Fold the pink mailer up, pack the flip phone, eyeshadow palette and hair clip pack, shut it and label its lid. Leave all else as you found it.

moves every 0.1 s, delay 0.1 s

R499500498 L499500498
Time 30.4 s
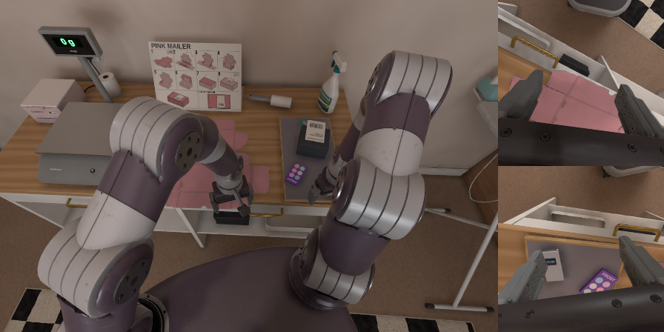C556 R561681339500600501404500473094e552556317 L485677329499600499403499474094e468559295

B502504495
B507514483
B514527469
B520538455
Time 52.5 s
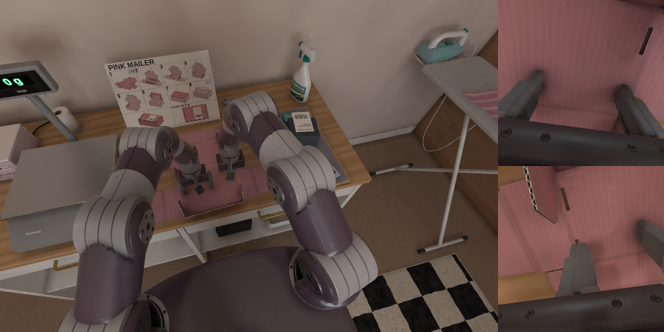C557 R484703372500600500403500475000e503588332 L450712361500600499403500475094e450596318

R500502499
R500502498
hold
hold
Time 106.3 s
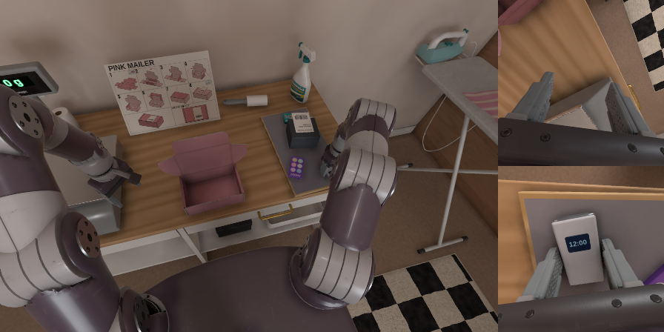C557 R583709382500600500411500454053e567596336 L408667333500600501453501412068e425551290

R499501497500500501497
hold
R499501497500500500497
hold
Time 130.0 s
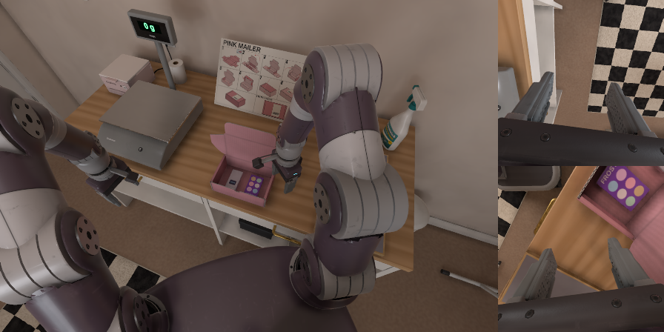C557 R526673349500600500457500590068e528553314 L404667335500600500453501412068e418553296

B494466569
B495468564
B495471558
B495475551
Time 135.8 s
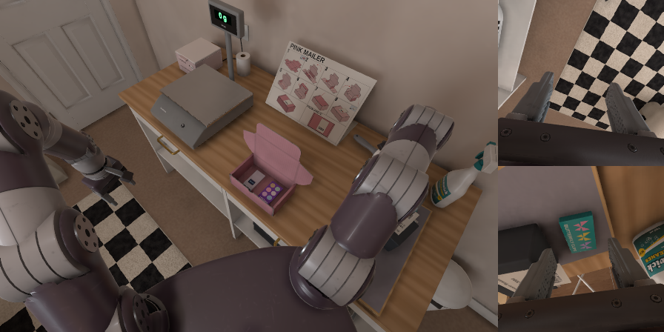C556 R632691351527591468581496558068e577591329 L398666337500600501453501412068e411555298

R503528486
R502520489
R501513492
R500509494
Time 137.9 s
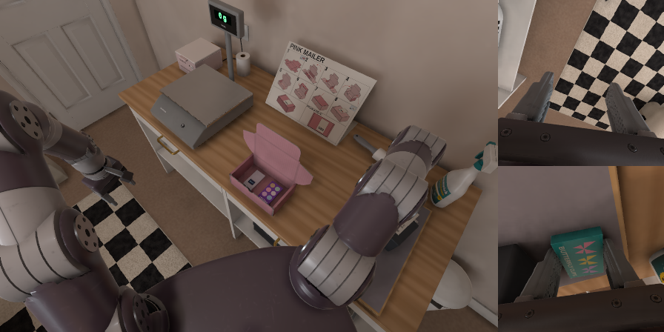C556 R636707345528591468581496559055e582603327 L398666337500600501453501412068e411555298

R497498498500500499497
R496491500500500499497
R495482504500500500497
R492468511500500500497
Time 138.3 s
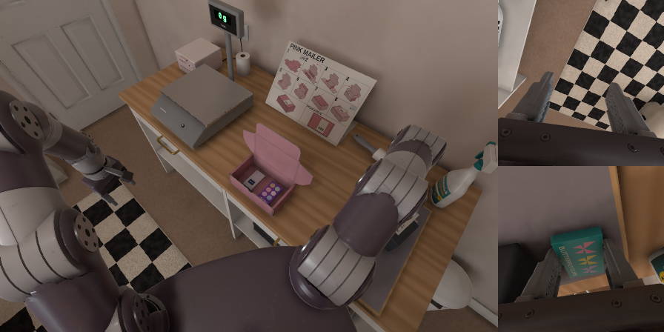C556 R635706345528591468581496559054e581602327 L398666337500600501453501412068e411555298

R490457516500500500497
R486451515500500500497
R483452510501499501497
R477463499503495505497
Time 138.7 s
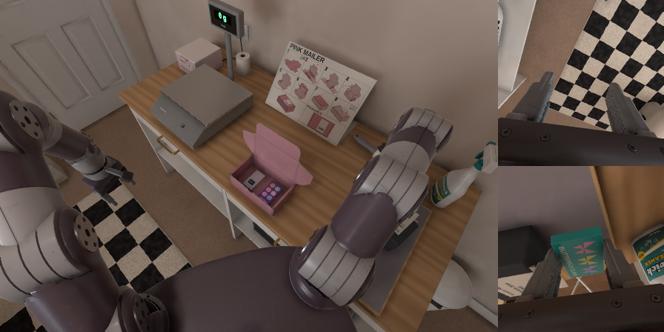C556 R632689352528591469580496559054e576589329 L398666337500600501453501412068e411555298

R472475487506491509497e502471487 Le513497502
R471486479508489511497
R471493476509488512497
R470496476508488511497
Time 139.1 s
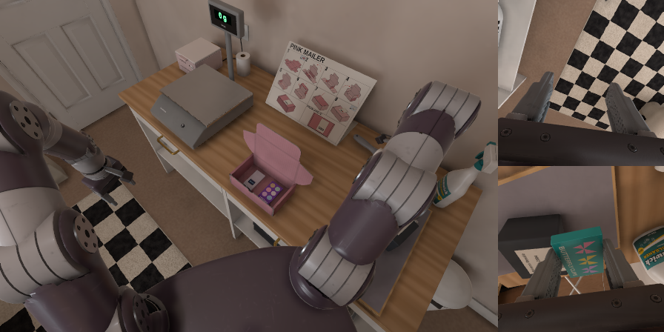C556 R621677349521596480573498569054e572571322 L398666337500600501453501412068e411555298

R467497477507487511497
R463497478506486510497
R459497479505484509497
R456498482504483507497
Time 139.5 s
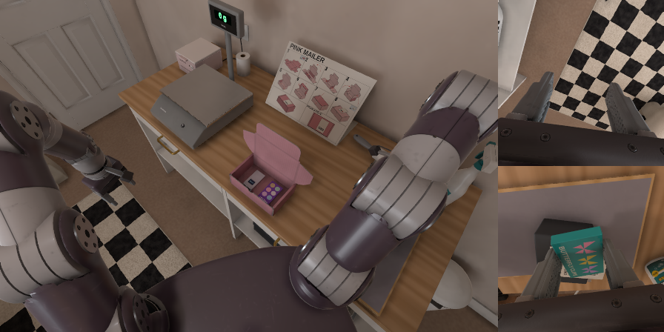C556 R607675340508599494557500582054e569560313 L398666337500600501453501412068e411555298

R453498484502483506500
R450499485501482504500
R449500487501481503500
R448500489500481502500
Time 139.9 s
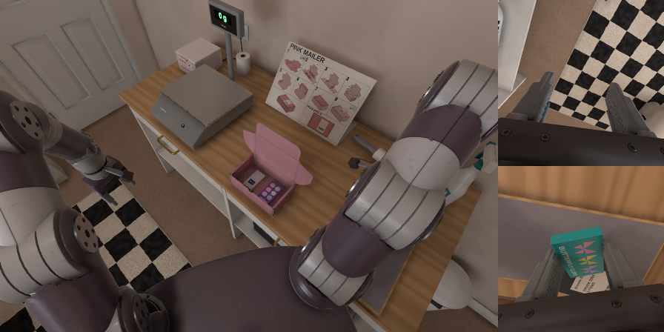C556 R587674333501600500533500594054e561553309 L398666338500600501453501412068e411555298

R447500490500481501500
R447500491500481500500
R447500491500481500500
R447500491499481501500
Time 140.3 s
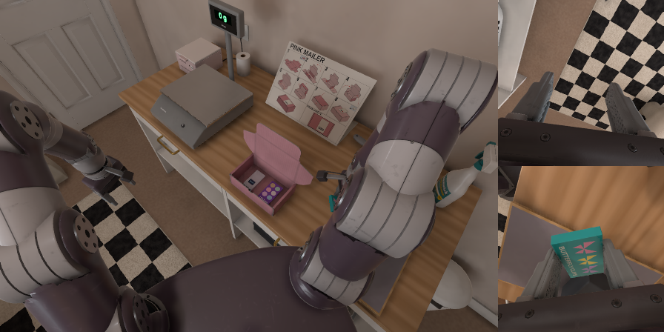C556 R565674329501600501505499600054e549550309 L398666338500600501453501412068e412555298

R448501493499484501500
R450501502499487501500
R454501511499489500500
R459503522500489499500
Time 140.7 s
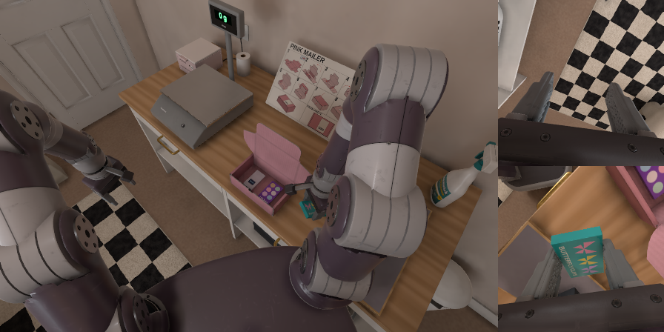C556 R543674328499600500469499595054e536549312 L398666338500600501453501412068e412555298

R463504531500490499500
R464504536500489500500
R464504538500487501500
R465505539500485501500
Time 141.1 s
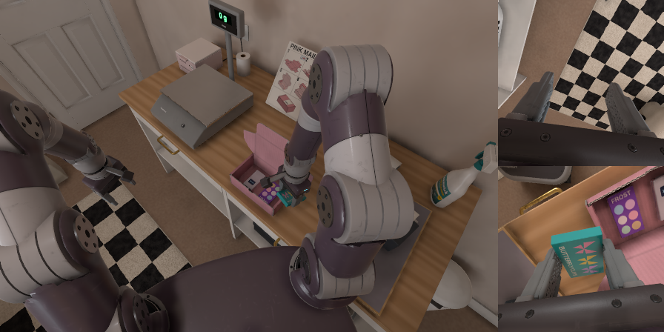C556 R527676341500600500446500584054e524552318 L398666338500600501453501412068e412555298

R466507537501483500500
R474512527501486500500
R484516516501492501500
R492512507501496501500
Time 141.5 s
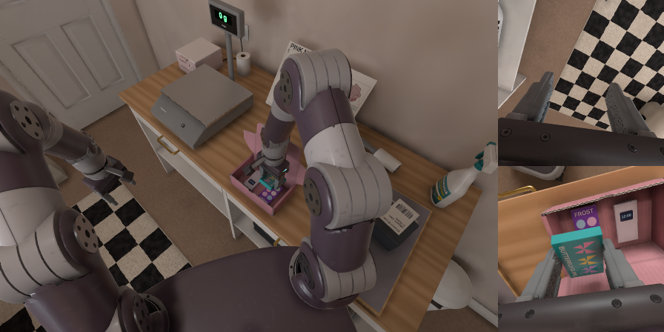C556 R514679356501600500429501571054e516559325 L399666337500600501453501412068e412555298

hold
R499501499
hold
hold
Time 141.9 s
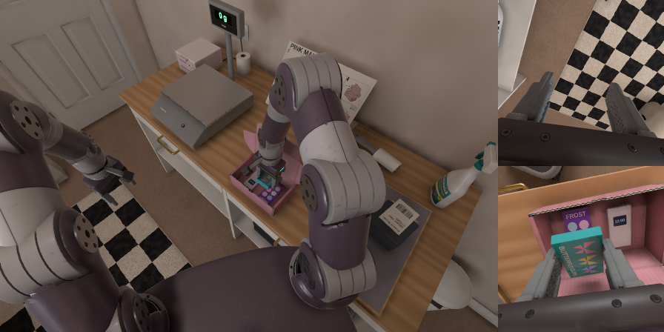C556 R513682358500600501427499568054e515561327 L399666337500600501453501412068e412555298

hold
R498501499
R498501499
hold
R498500499
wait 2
R498518498
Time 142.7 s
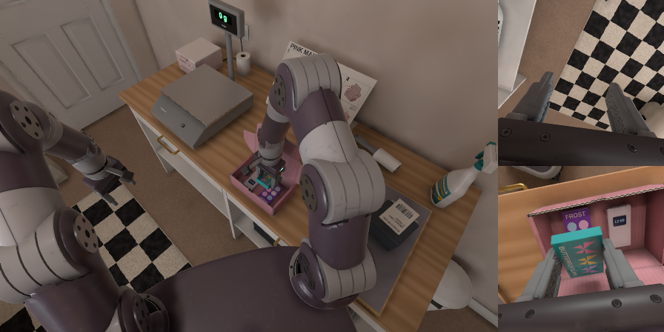C556 R512682358500600500427499568054e515562327 L398666337500600501453501412068e412555298

R498536498
R499542498
R499540499
R499530498
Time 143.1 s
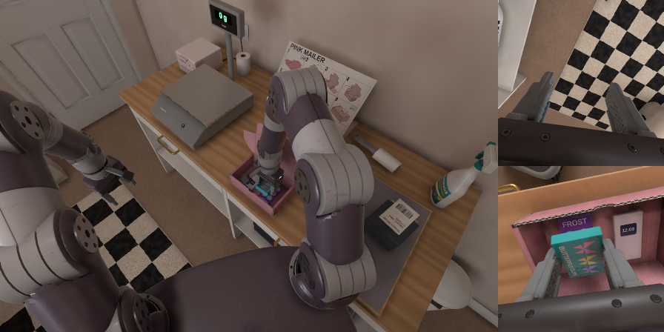C556 R512696358500600500427500568054e513571333 L399666337500600501453501412068e412555298

R499519498
R499514498
R499514497
R499515498
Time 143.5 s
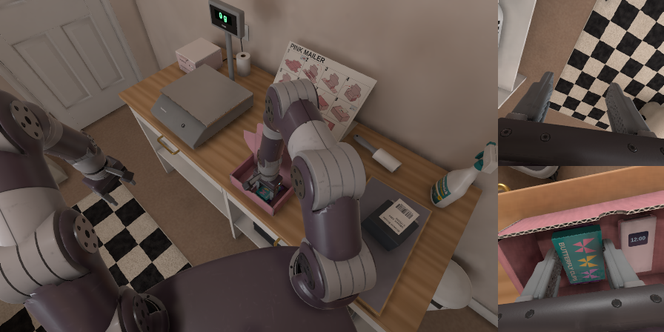C556 R513705358500600501427499568054e513580337 L399666337500600501453501412068e412555298

R499514499
R499508499
hold
hold
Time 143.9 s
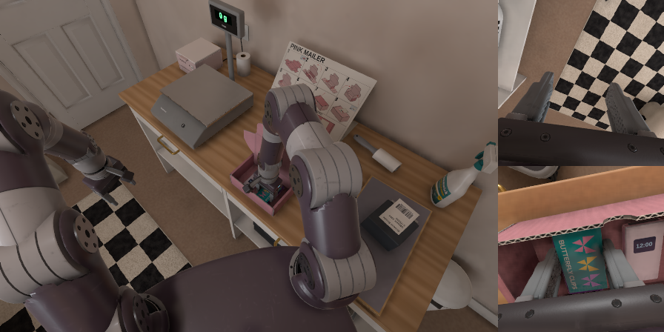C556 R513708358499600501427499568054e513584339 L399666338500600501453501412068e412555298

R498503499499500499513
hold
hold
hold
R499488498 L501502495500496500500
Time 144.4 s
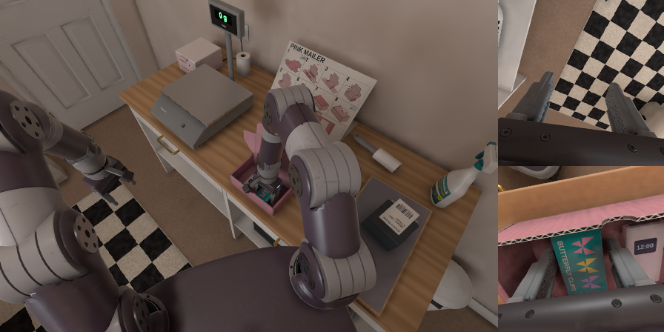C556 R512709358500600500427500568067e512585339 L399666337500600501453501412068e412555298

R499466498 L504505490500488500500
R498451499 L506507486500483500500
R497447498500499500500 L507507484500481499500
R494453497500494500500 L508507484500481499500
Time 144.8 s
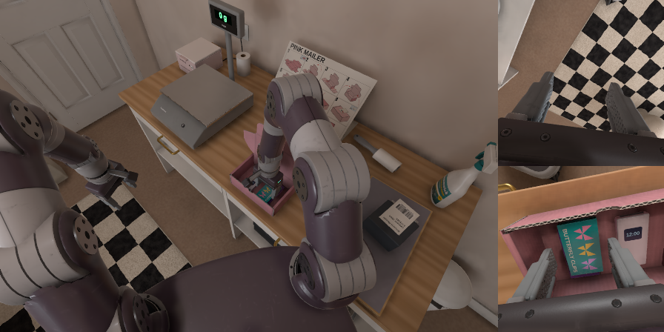C556 R512696358500600500427500568067e513573334 L400668334500600500468500405068e413554297

R489465494500488499500 L508507485500482500500
R486477493499483499500 L507507486500482500500
R485485492499481500500 L507508485500482499500
R485490491499481500500 L505506489500486499500
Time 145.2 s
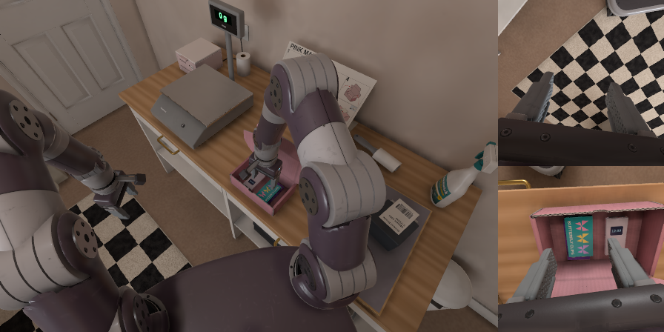C556 R509680356500600501416500555067e513560325 L404671328500600500496500400068e414553297

R486492491500481500500 L502503494
R486493492500481500500 L499502497500498500500
R485493492499482500500
R485493491499482500500
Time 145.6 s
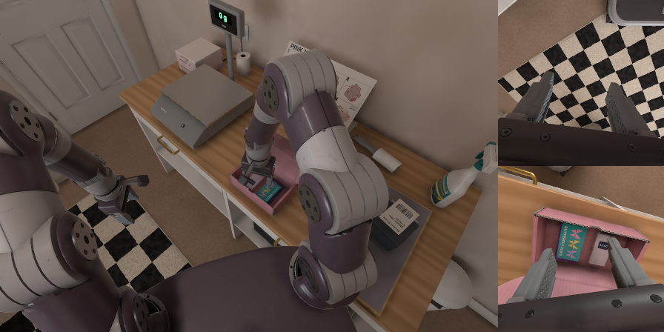C556 R503675353500600501404500528067e510557321 L406672325500600500509501400068e414553296

R485493491500481500500
R489495494500486500500
R494498496500494500500
hold
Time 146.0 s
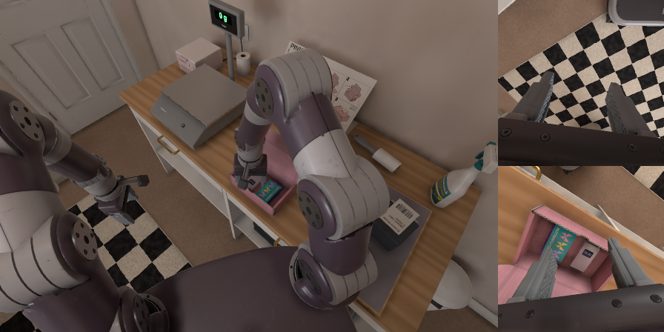C556 R498672350500600500400500502067e507555318 L406672325500600500509500400068e414553296

R499501499
L499501499
hold
hold
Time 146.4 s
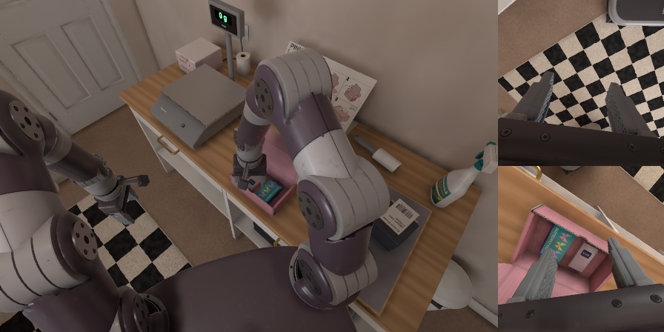C556 R497672350500600500400500501067e507554317 L406672325500600500509500400068e414553296

B501502495
B502505487
B504508478
B506511470
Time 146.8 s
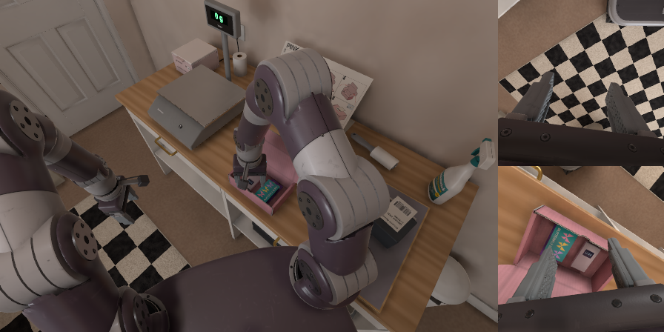C556 R497672350500600500400500501067e506554318 L406672325500600500509500400068e414553296

B508514462
B509516453
B510520445
B511523438
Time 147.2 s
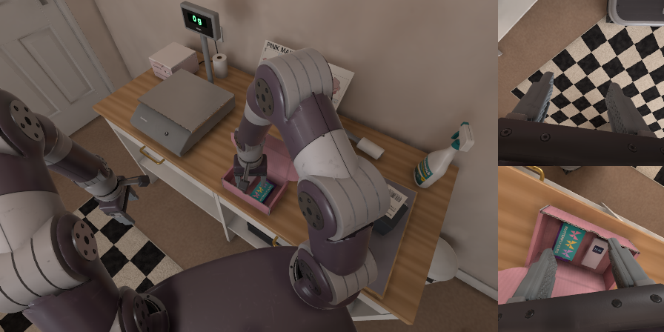C556 R500673348500600500400500501067e511555315 L409673323500600500510500400068e419553292

B513524434
B514524431
B515525426
B516526424
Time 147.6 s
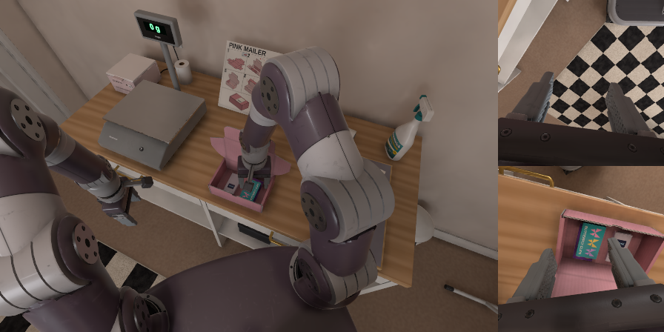C556 R502672348500600500400500501067e512554315 L411672323499600501509501400068e421552291

B517527423
B518528421
B517528421
B516527423
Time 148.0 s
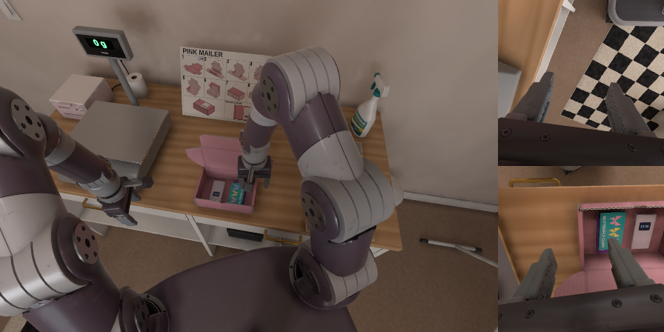C557 R504673346500600500400500501067e517553312 L413673321500600500509500400068e426551287

B515526425
B515525427
B514524431
B513522437
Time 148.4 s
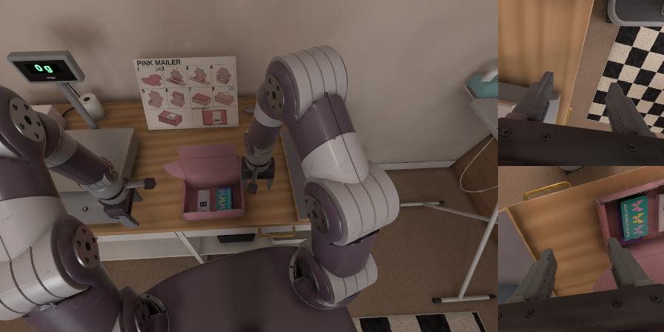C557 R506672345500600500400500501067e519552311 L415672320500600500509500400068e427550287

B512520443
B510518449
B508516457
B507513465
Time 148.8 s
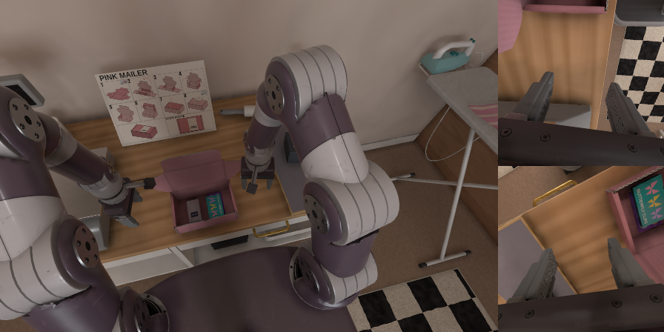C557 R506672344500600500400500501067e520552310 L415672320500600500509500400068e428550287

B505509474
B503506482
B502503491
hold
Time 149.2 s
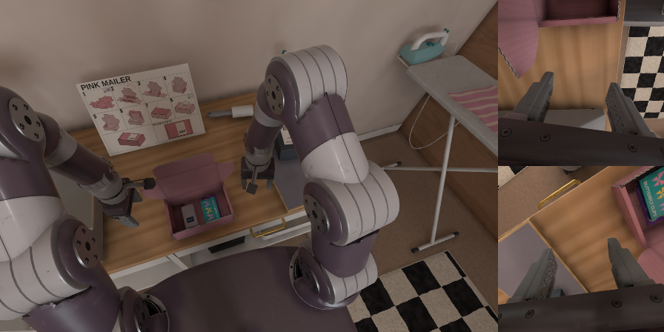C557 R506672344500600500400500501067e520552310 L415672320500600500509500400068e428550288

hold
R499501498500500500513 L500502498500500501500
R489503497500497500500 L490508502500502503500
R475506497500494500500 L480514508500503505500
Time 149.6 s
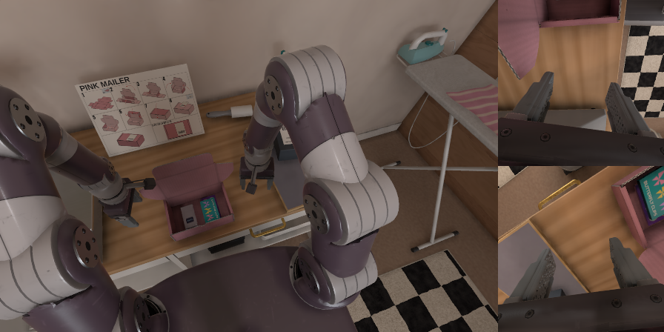C557 R505673345500600500400500501080e519552310 L414673320499600500509500400068e427550289

R461509497500491500500 L474516521500498502500
R452510497500488500500 L473515533501493497500
R448511497500487500500 L478510539502489492500
R447511496500487501500 L485504539503487489500
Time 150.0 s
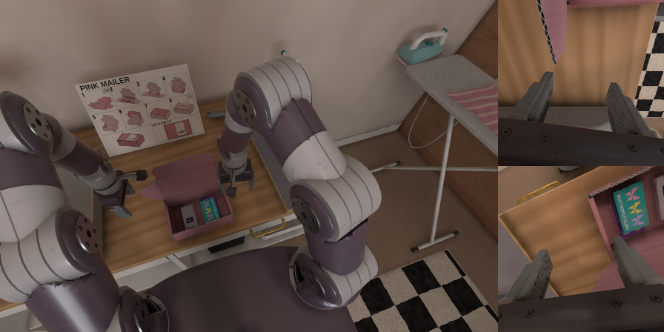C557 R487676344501600500401501485080e509557310 L403679331500600500514500401068e422558295

R448513495500488501500 L494501540504487488500
R453515496500489501500 L503500537504488489500
R468520497500492501500 L516500525503492493500
R484523497500496501500 L525500512
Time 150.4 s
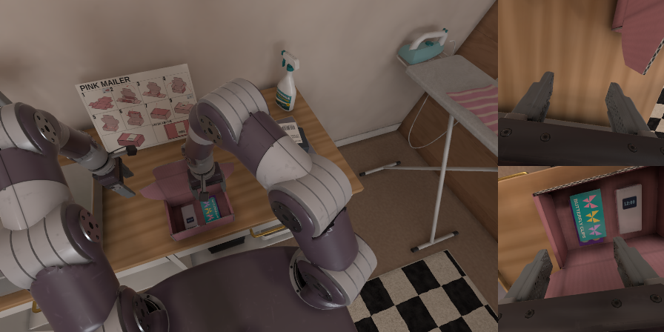C557 R466682343501600500405501468080e496565310 L402680348515599505533500405068e416567300

R496515498 L520499503
R501505498501499501500
hold
hold
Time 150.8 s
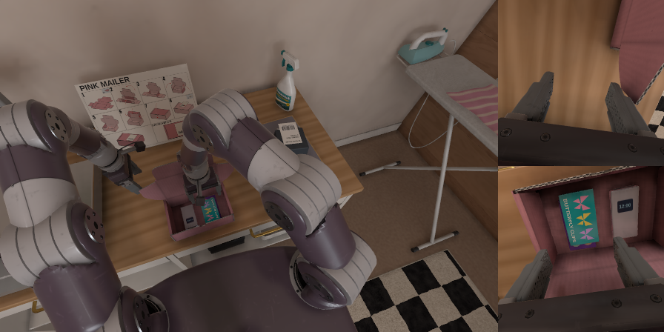C557 R463688343500600500406500466080e491571311 L407680350516599506534500406068e418567302

hold
hold
R503500499 L503500499
R504500499 L505500498
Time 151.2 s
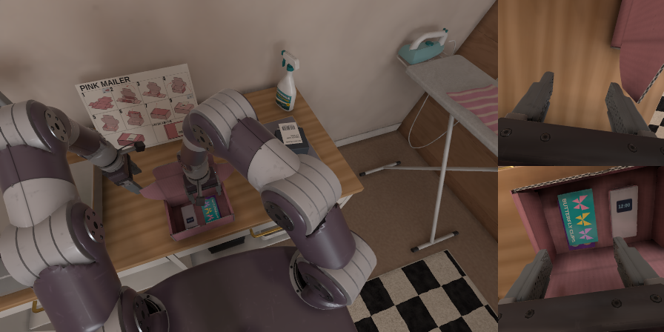C557 R463688343500600500406500466080e492571311 L407680350516599506534500406068e419567302

R504500498 L504500498
hold
hold
R500516499
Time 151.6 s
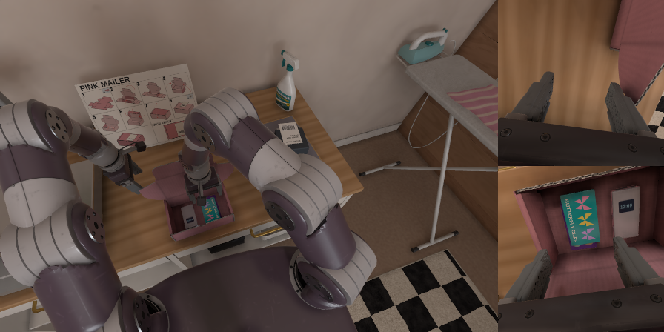C557 R464687343500600500406500466080e492571311 L408680350516599506534500406068e419567302

R500532499
R501541498 L502500499
R501542498
R501537498
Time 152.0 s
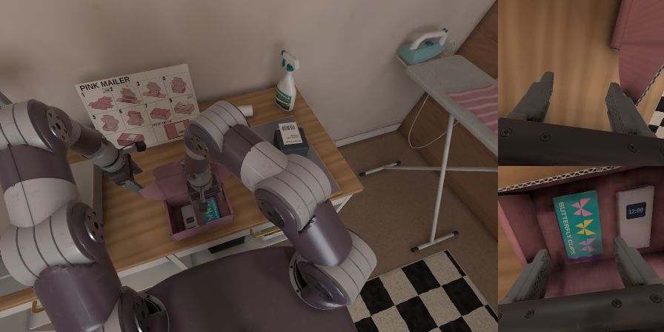C557 R463701343501600500406500466080e489580314 L408680350516599506534500406068e419567302

R501529497 L503500496500500499500
R502521497 L506500488501499498500
R502513498 L510501481501499497500
R502508498 L513501479501500496500
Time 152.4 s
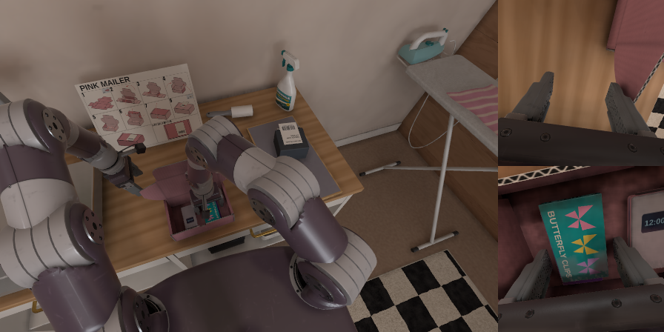C557 R463712343500600500406500466080e486591317 L409680347518598507535500406068e419566301

R502507498500501500500 L514502481502500495500
L519502485502500493500
L525502488503501491500
L530502492504501489500
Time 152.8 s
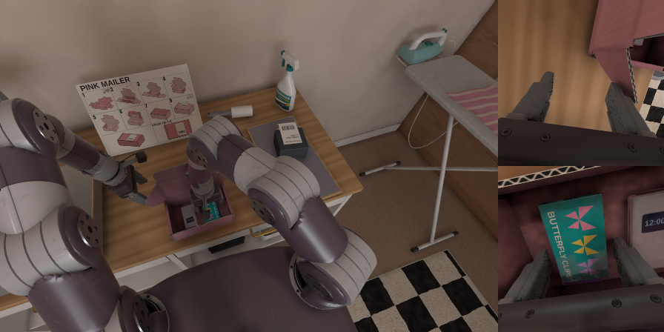C557 R463712344499600501406500466080e486591318 L416680341526596510535500406068e419564299

L531502498504500488500
L532501506504500487500
L531501511504500489500
L520501508503500493500
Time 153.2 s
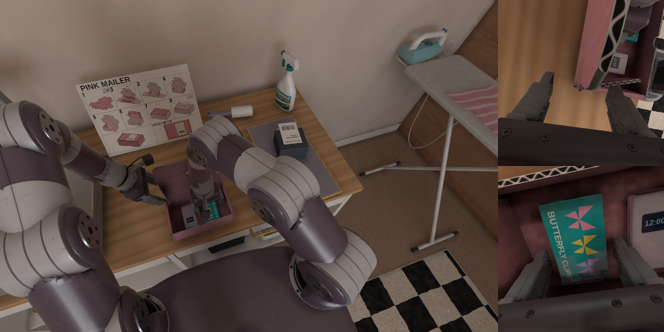C557 R463712344499600500406500466080e486591318 L429681342542589515534500406069e419565300

hold
hold
hold
hold
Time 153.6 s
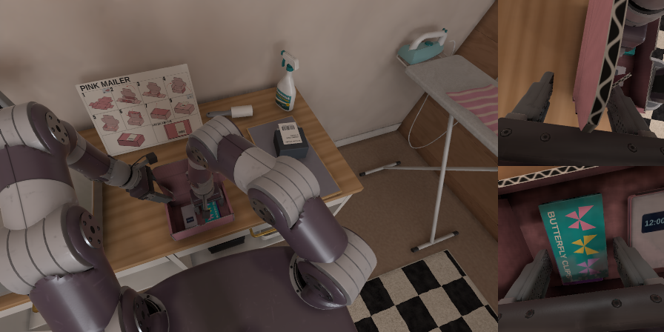C557 R463712344499600500406500466080e486591318 L432681343546587516534500406069e420567301

R502507498500501500488 L502501499500500500460
L502501499500500500460
L502501499500500500460
L501501499501499500466
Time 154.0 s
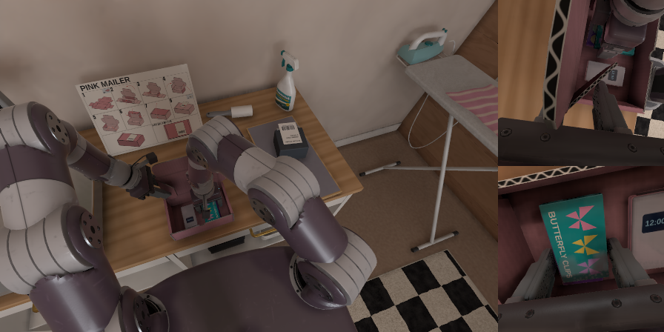C557 R462712344499600501406499466068e486591318 L432681344546588516534500406027e420567301

L501501499
L501501499500500500500
R502505498
R502493498
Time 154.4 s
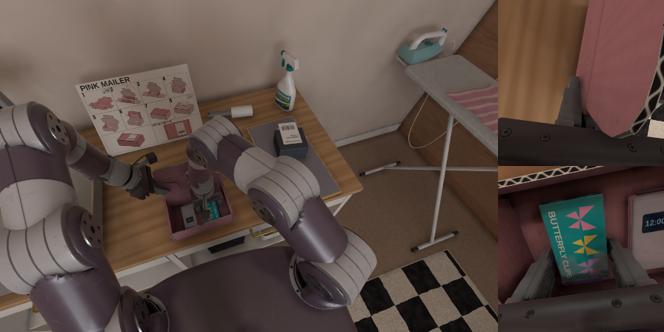C557 R462712344499600501406499466068e486591318 L432681344546587516534499406008e420567301

R502478498
R501461498
R502451498500501499500
R505449500500503499500
